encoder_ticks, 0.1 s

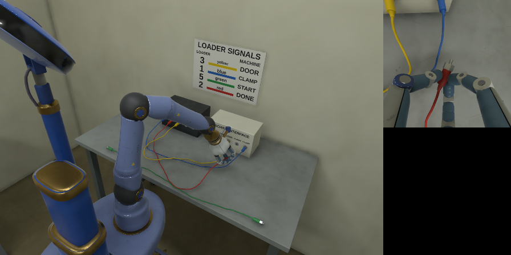R joints -3 5 -29 121 -4 25 105, 480 -216 93, 42 -28 -86, -60 -80 -4, 7, tips 0 -17 145, 5 6 143, -7 7 143. Torso joints 394. Base. Camera -400 -539 874, 72 43 -55, 53 -85 3
2019,2103,1720,3426,2003,2328,3245,7,0,-17,145,5,6,143,-7,7,143,394,0,0,2048

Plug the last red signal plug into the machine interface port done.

2031,2127,1775,3399,2096,2333,3100,12,0,12,126,-1,-16,132,2,-15,131,394,0,0,2048
